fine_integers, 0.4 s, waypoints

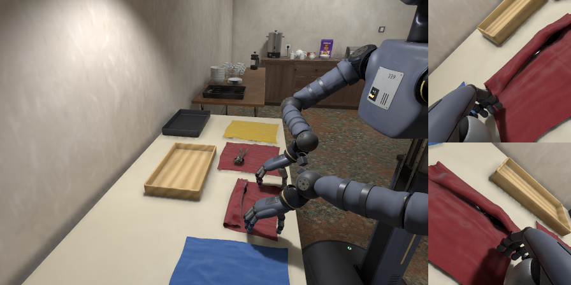R 442 1 826, 0 0 -100, 97 -23 0, 68, tips 15 5 124, 21 88 125, 4 88 125, -13 88 122, -28 90 109. L 505 218 827, 0 0 -100, -95 33 0, 68, tips 15 -5 124, 21 -88 125, 4 -88 125, -12 -89 122, -27 -88 109. Base. Camera 654 808 1409, 1 -90 -44, -100 -1 -1
44193,80,82611,24599,19535,-21,6765,1504,541,12426,2098,8821,12540,376,8790,12522,-1276,8826,12192,-2752,8978,10902,50498,21849,82665,18222,-25571,27,6811,1514,-493,12409,2124,-8817,12529,394,-8792,12519,-1210,-8864,12194,-2706,-8768,10921,0,0,0

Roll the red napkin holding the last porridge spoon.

43695,202,81873,24530,19479,176,6769,1512,552,12429,2094,8839,12539,380,8808,12524,-1272,8844,12193,-2749,9027,10909,50031,21836,81849,18289,-25677,215,6794,1528,-497,12395,2120,-8834,12529,398,-8809,12521,-1206,-8882,12194,-2694,-8767,10921,-2,0,1
